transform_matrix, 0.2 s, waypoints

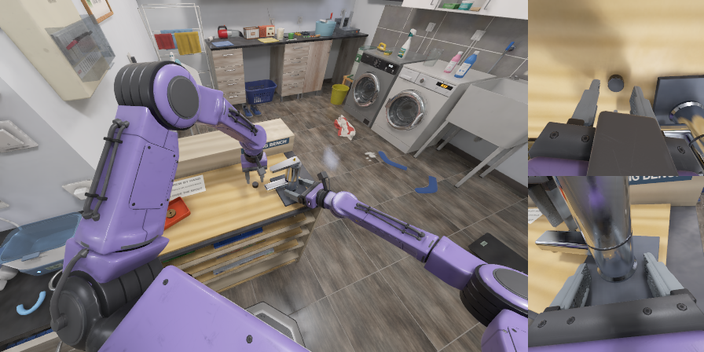R 581 117 41, 33 86 -39, 93 -36 0, 78. L 537 280 57, 0 0 -100, 58 -82 0, 47. Base. Head 26 48. Camera 116 33 612, 60 29 -74, 44 -90 0
right matrix: 0.139 0.935 0.327 0.581 0.366 -0.355 0.860 0.117 0.920 0.000 -0.391 0.041; gripper: 0.078
left matrix: 0.818 0.576 0.001 0.537 0.576 -0.818 0.002 0.280 0.002 -0.001 -1.000 0.057; gripper: 0.047
base: 0.000 0.000 0.000
head: 0.452 0.838

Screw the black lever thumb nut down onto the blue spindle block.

right matrix: 0.147 0.936 0.319 0.580 0.398 -0.351 0.848 0.116 0.906 0.002 -0.424 0.025
left matrix: 0.820 0.573 0.000 0.540 0.573 -0.820 0.002 0.279 0.001 -0.001 -1.000 0.047; gripper: 0.044
base: 0.000 0.000 -0.001
